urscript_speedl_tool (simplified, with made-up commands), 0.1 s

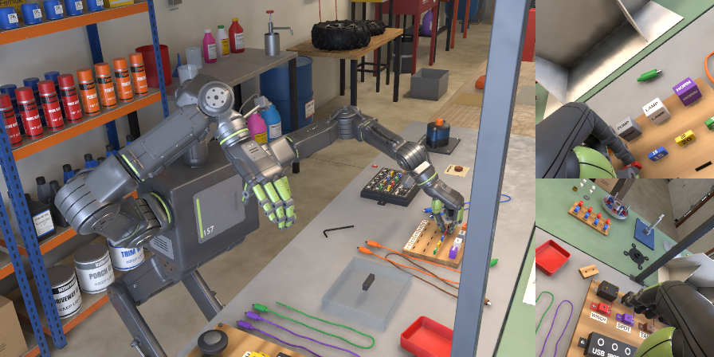R -27 491 884, 0 100 0, 72 0 -70, 96, tips 15 -12 123, 21 106 124, 4 106 125, -13 107 122, -28 104 102. L 446 783 1248, 4 100 -3, -88 5 48, 0, tips 15 -39 124, 17 -55 125, 6 -43 71, -10 -40 63, -21 -40 56. Base. Camera 1676, -2 44 90, 100 5 0

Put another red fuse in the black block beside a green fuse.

right: speedl(in_tool([0.000, 0.000, 0.000, 0.00, 0.00, 0.00]), a=5)
right: rq_move(0)
right: set_thumb([0.000, 0.000, 0.000])
right: set_index([0.000, 0.000, 0.000])
right: set_middle([0.000, 0.000, 0.000])
right: set_ring([0.000, 0.000, 0.000])
right: set_little([0.000, 0.000, 0.000])
left: speedl(in_tool([0.000, 0.000, 0.000, 0.00, 0.00, 0.00]), a=5)
left: rq_move(255)
left: set_thumb([0.000, 0.000, 0.000])
left: set_index([0.000, 0.000, 0.000])
left: set_middle([0.000, 0.000, 0.000])
left: set_ring([0.000, 0.000, 0.000])
left: set_little([0.000, 0.000, 0.000])
set_base([0.000, 0.000, 0.00])
